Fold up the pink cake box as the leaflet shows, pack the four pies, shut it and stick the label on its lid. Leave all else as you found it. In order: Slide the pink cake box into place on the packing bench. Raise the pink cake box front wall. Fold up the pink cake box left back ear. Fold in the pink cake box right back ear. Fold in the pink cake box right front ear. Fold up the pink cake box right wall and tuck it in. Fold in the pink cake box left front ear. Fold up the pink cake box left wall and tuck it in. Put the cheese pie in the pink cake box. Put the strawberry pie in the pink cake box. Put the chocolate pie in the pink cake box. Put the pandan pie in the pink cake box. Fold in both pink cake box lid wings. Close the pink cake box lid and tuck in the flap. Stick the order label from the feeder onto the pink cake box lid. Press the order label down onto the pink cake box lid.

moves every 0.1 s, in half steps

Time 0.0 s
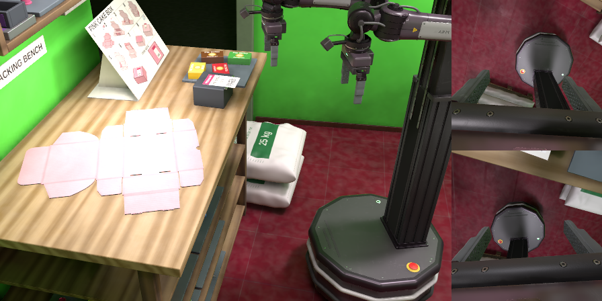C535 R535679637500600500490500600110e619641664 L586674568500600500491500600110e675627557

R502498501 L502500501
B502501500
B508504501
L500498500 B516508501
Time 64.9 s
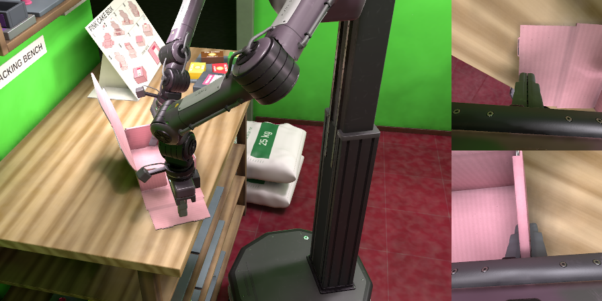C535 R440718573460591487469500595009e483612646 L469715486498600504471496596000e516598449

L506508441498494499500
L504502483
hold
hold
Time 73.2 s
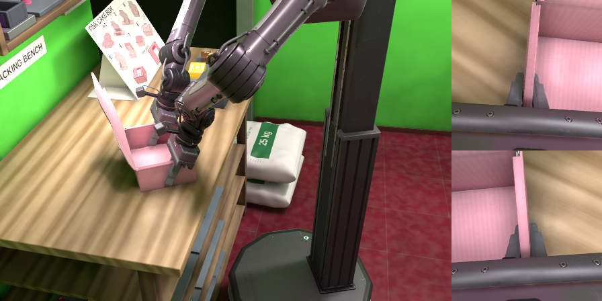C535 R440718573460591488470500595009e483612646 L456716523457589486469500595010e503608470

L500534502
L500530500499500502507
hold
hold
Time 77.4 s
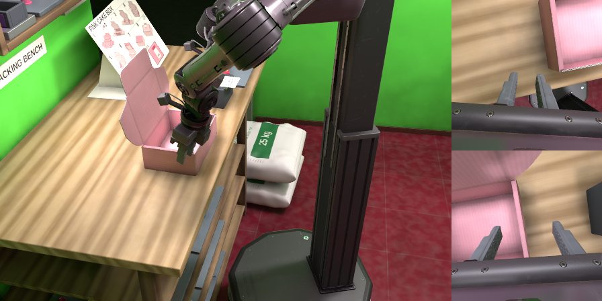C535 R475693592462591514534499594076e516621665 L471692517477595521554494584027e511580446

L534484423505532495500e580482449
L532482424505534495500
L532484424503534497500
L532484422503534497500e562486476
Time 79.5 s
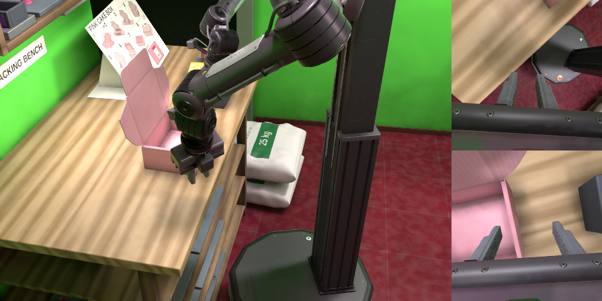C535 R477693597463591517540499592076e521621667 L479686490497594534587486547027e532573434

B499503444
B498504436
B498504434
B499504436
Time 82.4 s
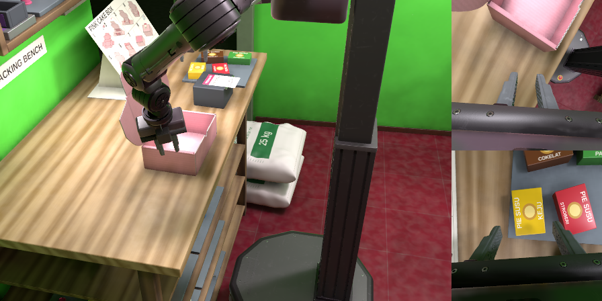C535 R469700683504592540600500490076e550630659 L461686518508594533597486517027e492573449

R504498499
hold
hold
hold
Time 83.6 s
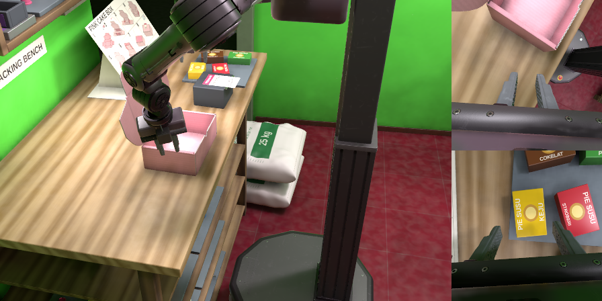C535 R469703684504592540600500491076e550629661 L461686517508594533597486517027e492573449

R514564540
R510556531
R504532516
hold
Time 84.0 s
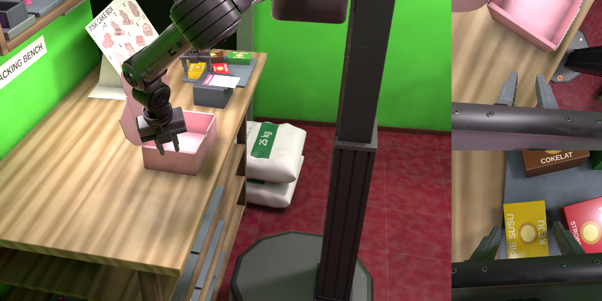C535 R471715691503591540600500492076e548626665 L461686518508594533597486517027e492573449

R501498498
R504498499500500500478
hold
hold
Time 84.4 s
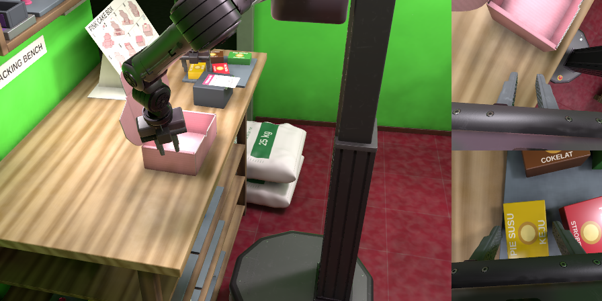C535 R471714690503591540600500492076e548626665 L461686517508594533597486517027e492573449

hold
hold
hold
R502492500
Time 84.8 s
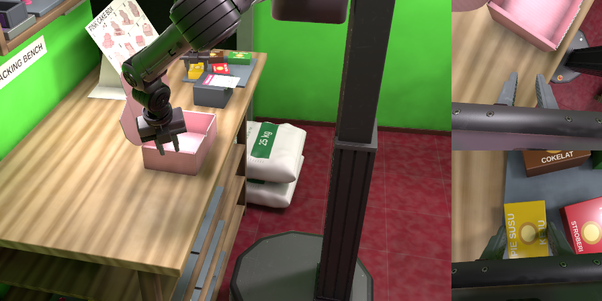C535 R471714690503591540600500492056e548626665 L461686517508594533597486517027e492573449

R502454500
R503414495500498500500
R504406476500494500500e516514483
R507422453500488500500
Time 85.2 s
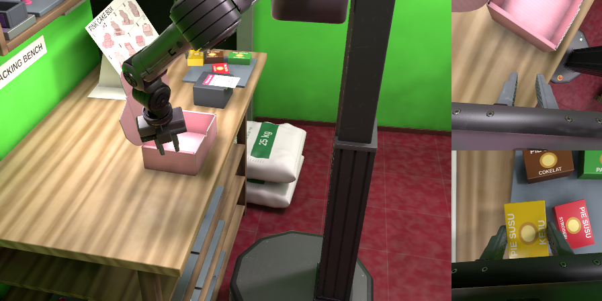C535 R471698687501592540600500496056e552628663 L461686518508594533597486517027e492573449

R506454426502480500500
R507484403502474500500
R507498395500470500500
R507500395500468500500
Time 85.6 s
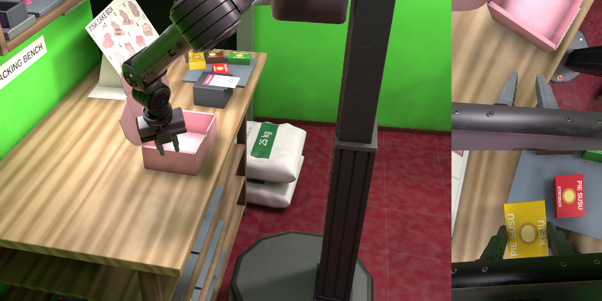C535 R472694666493591540599500516056e557631658 L461686517508594533597486517027e492573449

R507500395500468498500
R507500397500468498500
R507500395498468500500e488498501
R507498395498468500500e480498503
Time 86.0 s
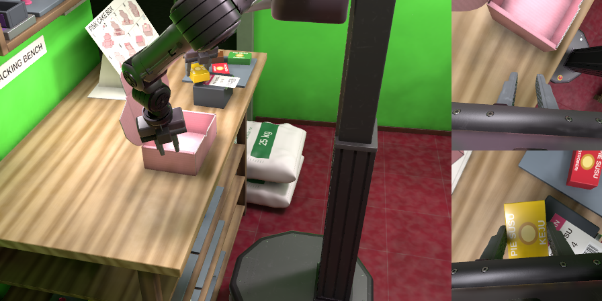C535 R473694642484591537592500540056e558632657 L461686517508594533597486517027e491573449

R507498395500468500500e477500498
R507500395500468500500e471502493
R507500395498468500500e465504490
R505498396498468500500
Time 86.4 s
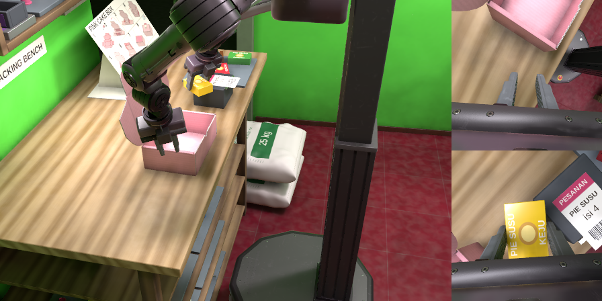C535 R474694619475591532579500562056e552632656 L461686517508594533597486517027e491573449

R500498395500468500500
R494498394500468500500
R486498394498468500500
R478500398498470500500
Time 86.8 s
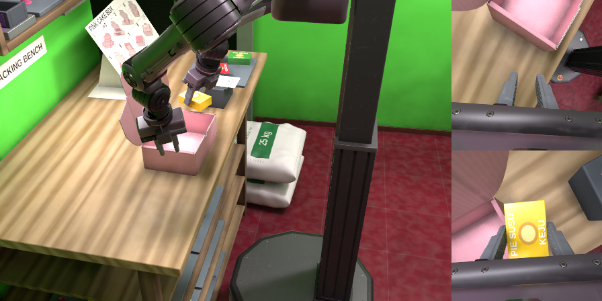C535 R472694595468591525561500579056e541633650 L461686517508594533597486517027e491573449

R475500399500468500500
R472498398500468500500e429490446
R472496398498468500500e428486444
R472498398498468500500e434482442
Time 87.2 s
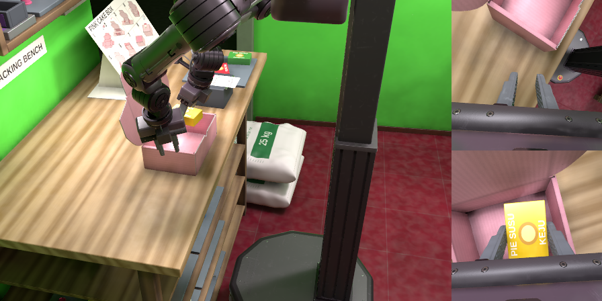C535 R465694572463591517540500592056e526631638 L461686517508594533597486517027e491573449

R475498399498470500500e439478437
R476496407498476500500e446476435
R486496444500486500500
hold
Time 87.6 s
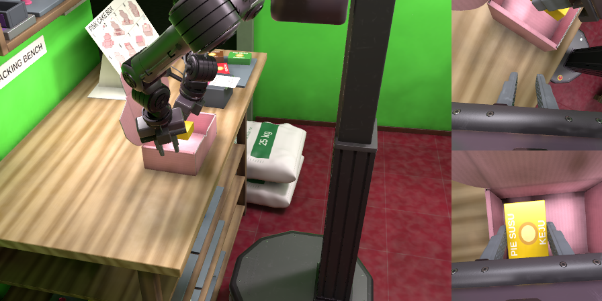C535 R461694555461591511526499596056e515627626 L461686517508594533597486517027e492573449

R503498503
R503498505498500500500
hold
R502504500
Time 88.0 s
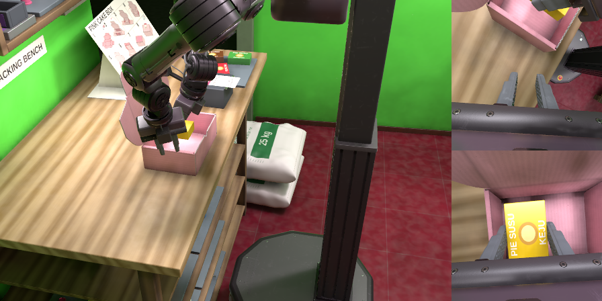C535 R461694556461591511526500596056e515627627 L461686518508594533597486517027e491573449

R503538497500498500500
R504572499
R505582503
R505576503
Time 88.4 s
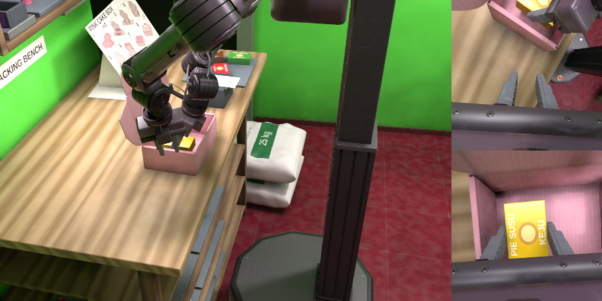C535 R461710556461591511525500597056e512625625 L461686517508594533597486517027e492573449

R505554503
R502530501498498500511
R502512501
R502500501500500500500
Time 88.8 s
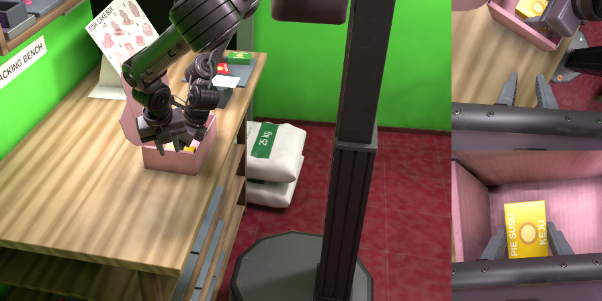C535 R461716556460591510525500597056e512625623 L461686517508594533597486517027e492573449

hold
hold
hold
R502492501
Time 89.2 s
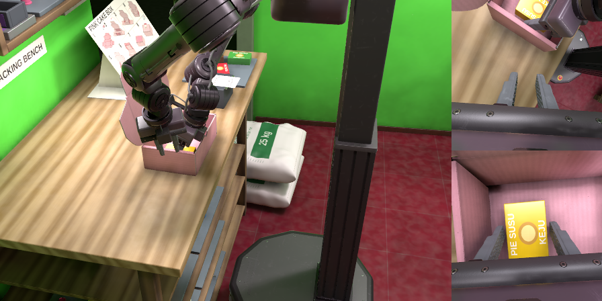C535 R461716556461591510525500597067e512625623 L461686517508594533597486517027e491573449

R502456501e497496511
R503416503500500500509e503500522
R505402513500502500500e517510527
R512412530500506500500e531520525
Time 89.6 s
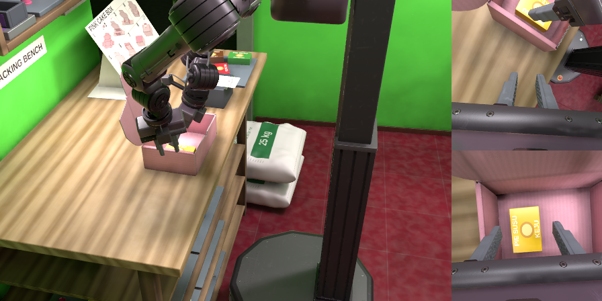C535 R462699557461591510526500597076e514625628 L461686517508594533597485517027e491573449

R523446560500514500500e543524539
R533480589500522500500
R538498602500526500500
R538500602502528500500
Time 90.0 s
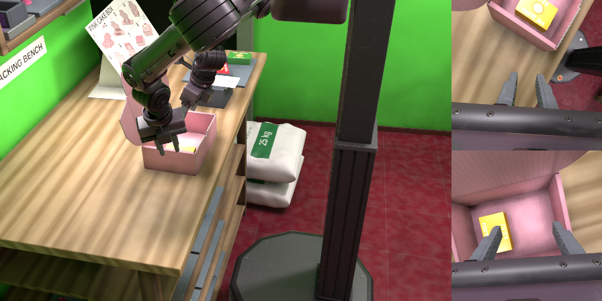C535 R468694576463592516542501591076e525630640 L461686517508594533597486517027e491573449

R538500602502528500500
R538500600500528500500
R536500600500528502500
R534500601502528501500e554494544
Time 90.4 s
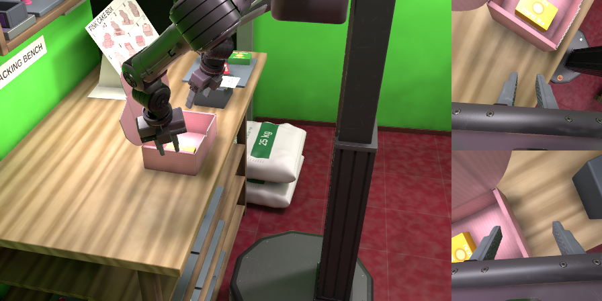C535 R476694599467591524560500580076e540631652 L461686517508594533597486517027e491573449

R532500601502528500500e554494536
R532500601500528500500e557490537
R530500602500528500500e557486537
R530500602500528500500e555484531
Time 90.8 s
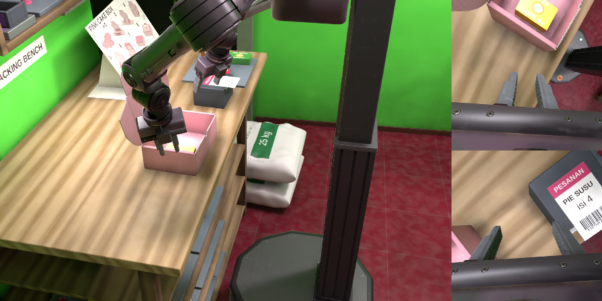C535 R482694621473591530576500565076e553629661 L461686517508594533597486517027e491573449

R528500602500528500500e552482528
R527500600500528500500e555482521
R525500601502528500500e555484515
R524500603502528500500e548486511
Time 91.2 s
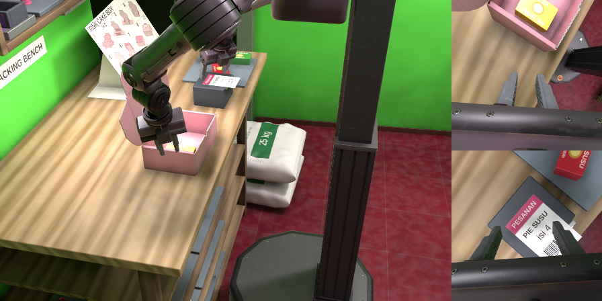C535 R487694643481591536588500547076e566625667 L461686517508594533597486517027e491573449

R524500603500528500500e537488509
R524500601500528500500e529488507
R522502602500528500500e522488507
R519508600500526500500e523492502
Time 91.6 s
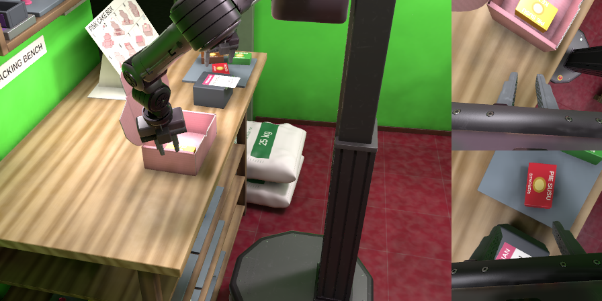C535 R492695666489592538596500527076e574621669 L461686517508594533597486517027e491573449

R520524596502524500500
R520534586502520500500
R509520553
R502506516500504502500
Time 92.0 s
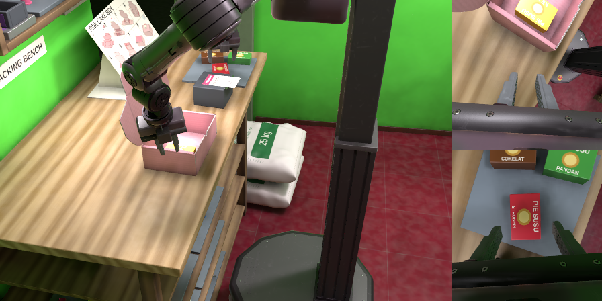C535 R494700681494591540599500516076e576618672 L461686518508594533597486517027e491573449

hold
R503498497
R502502500
R501526510500502500500
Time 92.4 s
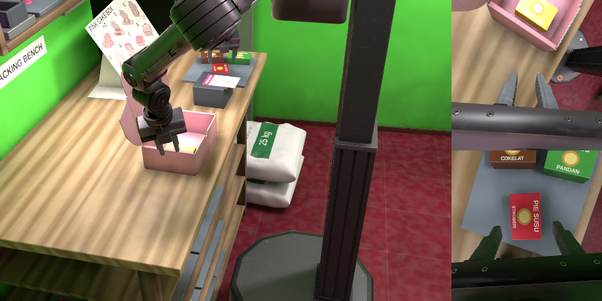C535 R494701681494591540599500515076e576618672 L461686517508594533597486517027e491573449

R498552523500504500500
R495562530500506500500
R495558528500506500500
R498534515
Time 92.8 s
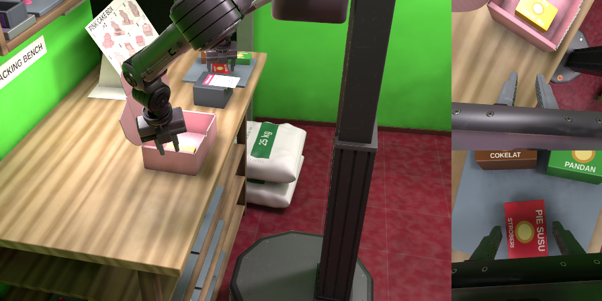C535 R493714687496591540599499511076e571619673 L461686518508594533597486517027e491573449

R501508504
hold
R504498499500500502478
hold
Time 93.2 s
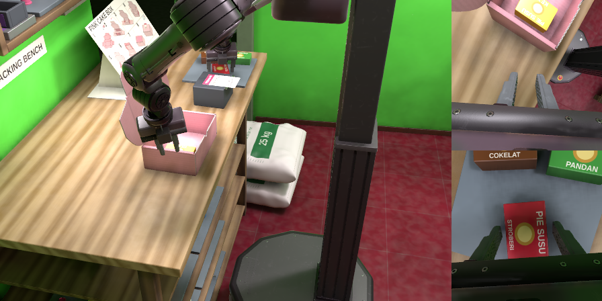C535 R493714688495591541599500511076e570618673 L461686517508594533597486517027e491573449

hold
hold
hold
hold
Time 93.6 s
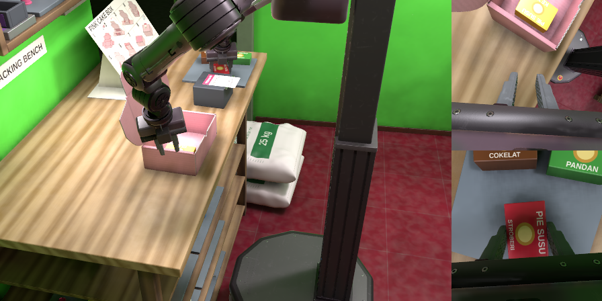C535 R493714688495591541599500511056e571618673 L461686518508594533597486517027e491573449

R502492500
R501454498e506498500
R500414494e516500496
R494406477500494500500e513512484
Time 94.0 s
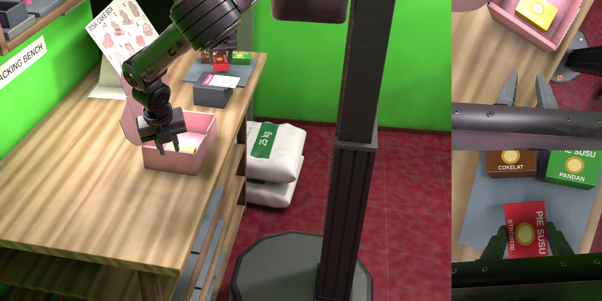C535 R492702686495591540599500512056e573618673 L461686518508594533597486517027e491573449

R488422453500488500500e501526471
R481454426500480500500e491526473
R474484405500472500500e482518484
R472498396500468500500e475512492
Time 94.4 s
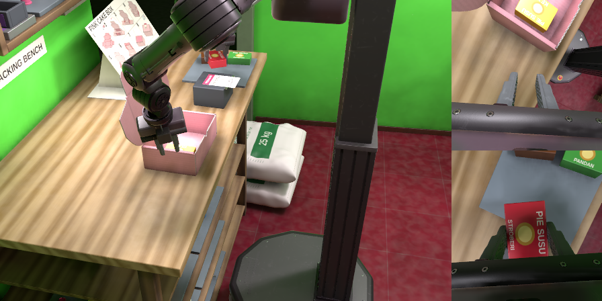C535 R488694669488591539596500529056e573622669 L461686517508594533597486517027e491573449

R474500395500466500500e472510495
R475498395500466500500e467508498
R477498394500466500500
R477498394500466500500
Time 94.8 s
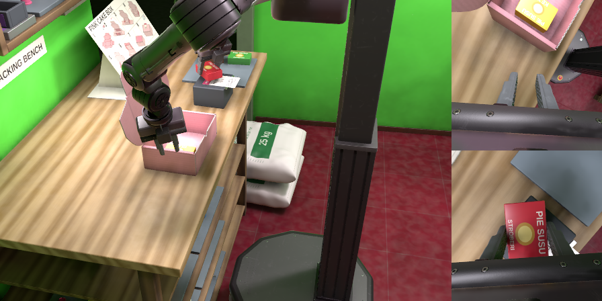C535 R482694645479591535585500553056e566624668 L461686517508594533597486517027e491573449

R477498394500466500500
R479500394498466500500
R482500395498466500500
R481498393498464500500
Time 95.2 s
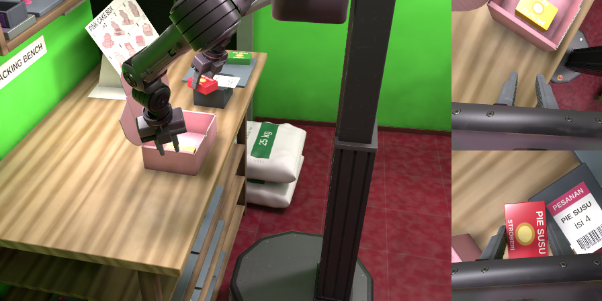C535 R477694621470591528568500573056e555626666 L461686517508594533597486517027e491573449

R481498393500466500500e434510475
R479498394500466500500e430510466
R478498396498466500500
R475500395498466500500
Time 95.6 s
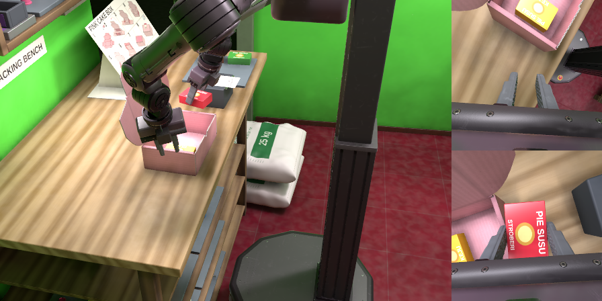C535 R472694597464591519546500589056e541628659 L461686517508594533597486517027e491573449

R475498395498466500500
R474498397500468500500
R476498405500474500500
R487496441498484500500e462498462
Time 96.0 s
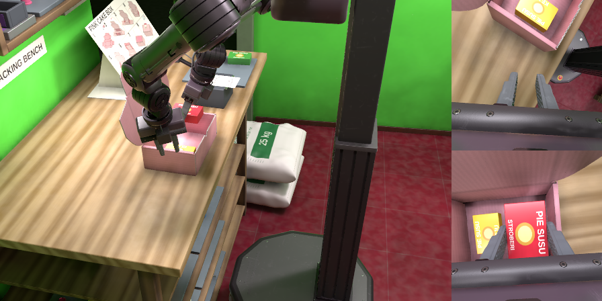C535 R466694576461591511526500597056e528629646 L461686517508594533597486517027e491573449

R498496482
hold
hold
hold
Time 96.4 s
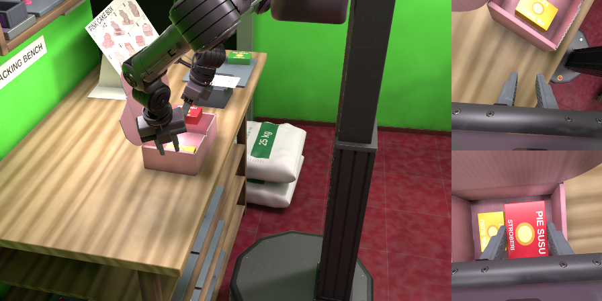C535 R466694575461591510525500597056e526629645 L461686518508594533597486517027e491573449

hold
R502538500
R502576500
R502586501
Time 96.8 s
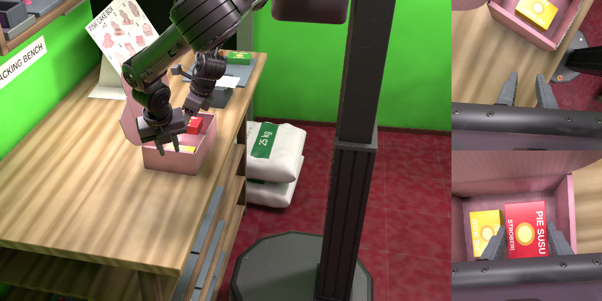C535 R466705575461591510525500597056e522627645 L461686517508594533597486517027e491573449

R503578503
R503554503
R502530501500500500511
R502512501
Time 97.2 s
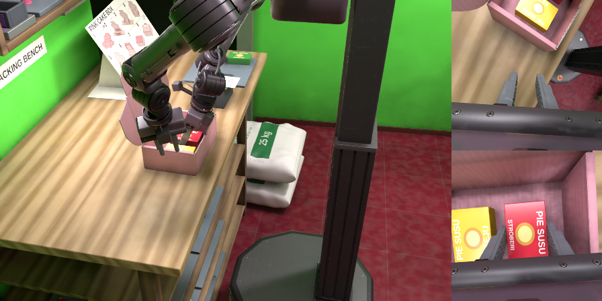C535 R466716575461591510525500597056e519626643 L461686517508594533597486517027e491573449

hold
hold
hold
hold
hold
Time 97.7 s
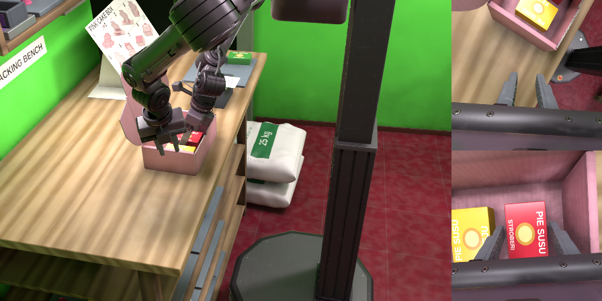C535 R466716575461591510525500597067e519626642 L461686517508594533597486517027e491573449

hold
R504492501
R504454501e505498511
R503414503500500500509e518502520
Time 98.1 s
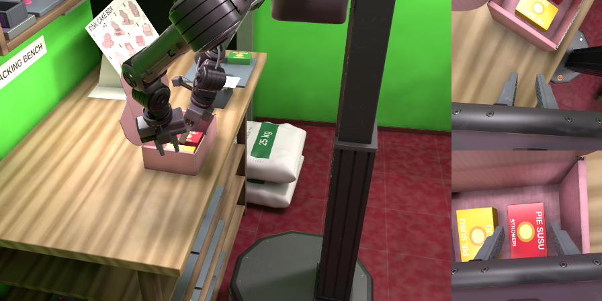C535 R466709575461591510525500597074e520626644 L461686517508594533597486517027e491573449

R506402517e534510527
R512414538500498500500e545514532
R518448570500496500500e543498555
R526484595500496500500e535472580
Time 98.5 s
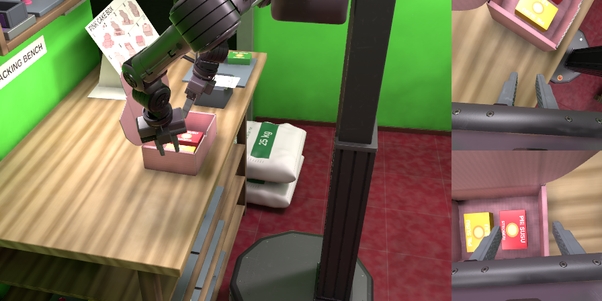C535 R469694586460591509523500597076e529627653 L461686517508594533597486517027e491573449

R529500606500494500500
R527500607500494500500
R526500605500494500500
R528500602500494500500e538432577
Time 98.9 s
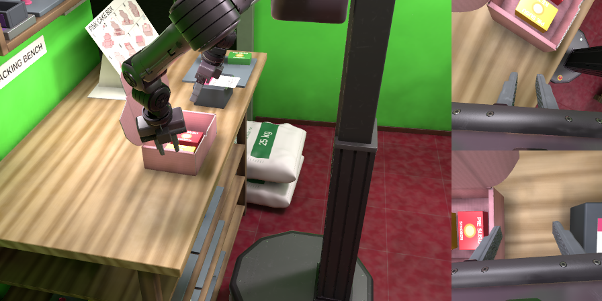C535 R474694609460591507518500598076e537614673 L461686518508594533597486517027e491573449

R528500604500494500500e542428570
R526500605500494500500e550432560
R525500605500492500500e555436548
R523500606500492500500e555436540
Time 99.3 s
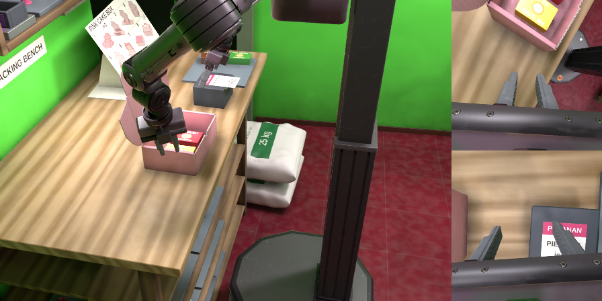C535 R479694633460592505513500599076e548599687 L461686517508594533597486517027e492573449

R523500606500494500500
R520500604500494500500
R520500604500494502500
R519500607500494502500
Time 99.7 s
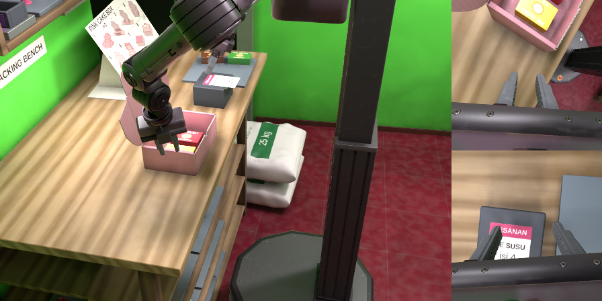C535 R484694656459591503508501600076e560586693 L461686517508594533597486517027e491573449

R518500605500494500500
R516500605502494500500
R516500605502494500500
R516498605500494500500
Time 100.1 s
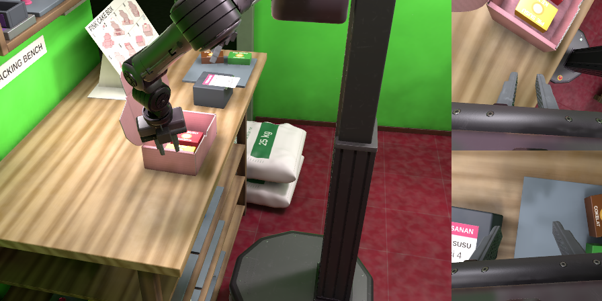C535 R487694680459591501503500600076e567578694 L461686518508594533597486517027e491573449

R514498604500494500500
R514500604500494500500
R514502604500494500500
R514506604500494500500
